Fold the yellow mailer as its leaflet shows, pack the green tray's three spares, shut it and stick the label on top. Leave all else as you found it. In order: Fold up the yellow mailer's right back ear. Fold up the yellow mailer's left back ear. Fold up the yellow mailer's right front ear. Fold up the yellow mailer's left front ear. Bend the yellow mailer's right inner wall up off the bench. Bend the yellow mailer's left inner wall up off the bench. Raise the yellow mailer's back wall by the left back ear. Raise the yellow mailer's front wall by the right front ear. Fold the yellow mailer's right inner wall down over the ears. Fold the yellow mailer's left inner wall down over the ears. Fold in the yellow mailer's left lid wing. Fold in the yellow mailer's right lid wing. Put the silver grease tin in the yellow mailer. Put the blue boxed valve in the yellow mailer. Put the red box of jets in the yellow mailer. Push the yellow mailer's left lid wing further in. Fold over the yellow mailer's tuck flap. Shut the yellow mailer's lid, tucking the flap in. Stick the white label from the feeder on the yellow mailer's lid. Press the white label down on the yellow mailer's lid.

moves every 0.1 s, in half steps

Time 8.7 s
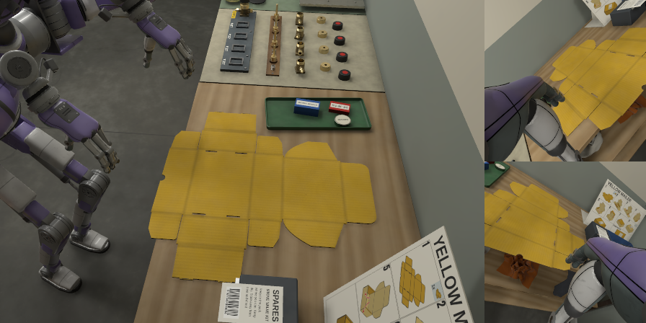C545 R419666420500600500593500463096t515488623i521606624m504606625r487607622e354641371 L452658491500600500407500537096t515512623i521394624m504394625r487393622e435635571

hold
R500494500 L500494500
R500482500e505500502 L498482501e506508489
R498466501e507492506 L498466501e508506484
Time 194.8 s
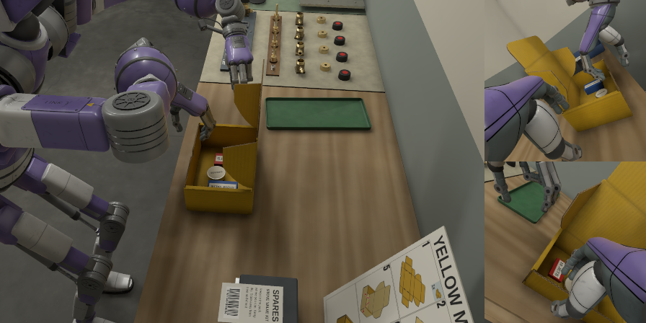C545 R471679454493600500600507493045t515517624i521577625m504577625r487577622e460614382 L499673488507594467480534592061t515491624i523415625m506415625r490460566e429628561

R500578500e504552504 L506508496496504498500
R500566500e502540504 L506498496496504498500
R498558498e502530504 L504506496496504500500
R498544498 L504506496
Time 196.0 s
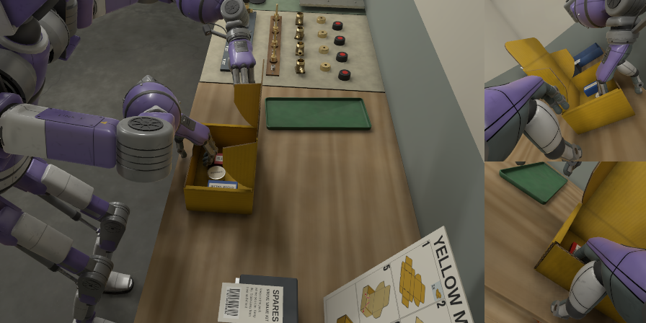C545 R471700454496600501600505493043t515517624i521575624m504574624r487577622e461628384 L500674487506593463484537591061t515491624i523415625m506415625r490460566e431631559

Ri501503502m501504501
Ri501504502m501505502
Ri501505502m501506502
hold
Ri501506502m500505502 L504500502
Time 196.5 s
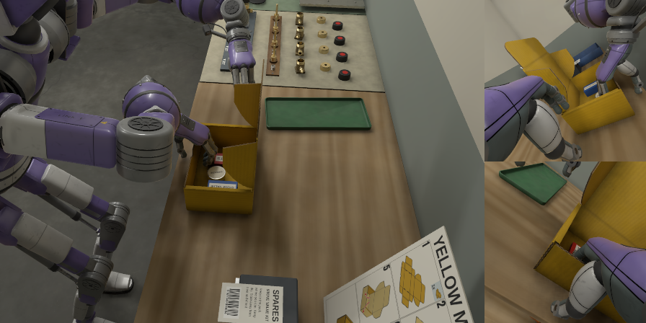C545 R471699454496600501600504493043t515517624i521574625m504575625r487577621e461628384 L500674487506593463484537591061t515491624i523415625m506415625r490460566e431631559

Rm500506502
Ri502507502 L504502502
L504502502
Ri502508501
Rm499506501
L503502488500498500500
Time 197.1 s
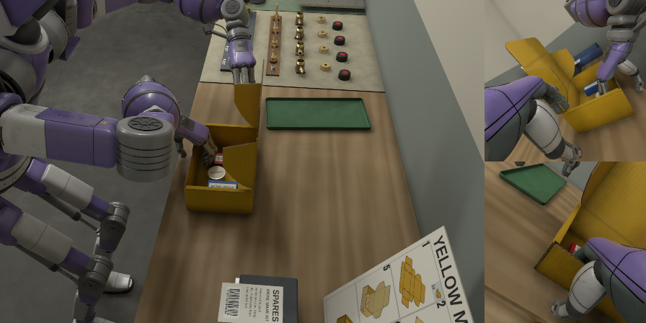C545 R471699454496600501600504493044t515517624i520575626m504577625r487577621e461628384 L500674487506593463484537591061t515491624i523415625m506415625r490460566e432631559

Ri502509501 L504502468500494500500
L497500454500492500500
L483500447500488500500
L473502448500482500500
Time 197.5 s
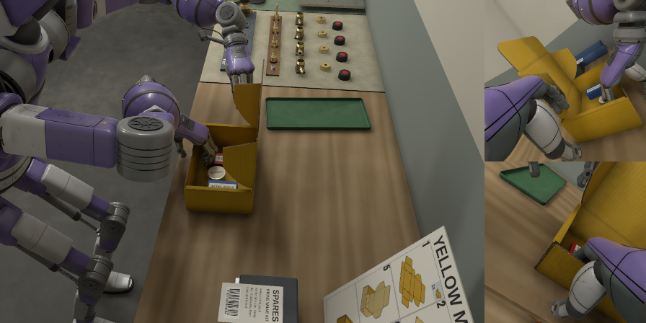C545 R471699454496600501600504493045t515517624i520575626m504577625r487577621e461628384 L499674478509593464479537590061t515491624i523415625m506415625r490460566e432631559

Ri503510500 L465502450500478500500e485480511
Rm500504501 L471502448500478500500i500499500
L483500443498478500500
L499500442498482500500
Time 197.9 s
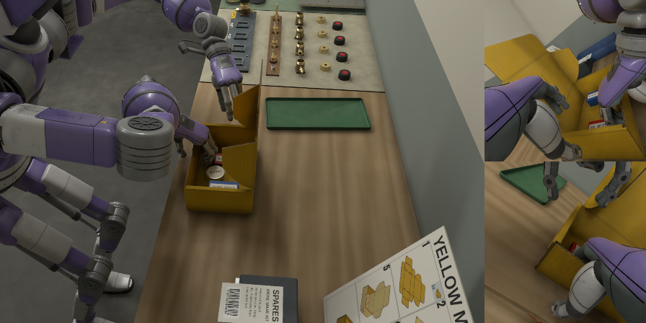C545 R471699454496600501600504493047t515517624i522579625m504577625r487577621e461628384 L493674467515593466464537586061t515491624i523415625m506415625r490460566e432628559

L517500447498488500500m500499500
Ri501504501 L530502460500492502500
Ri500503501m500503502 L537502476m500498500
Ri500502501 L537502486500498500500
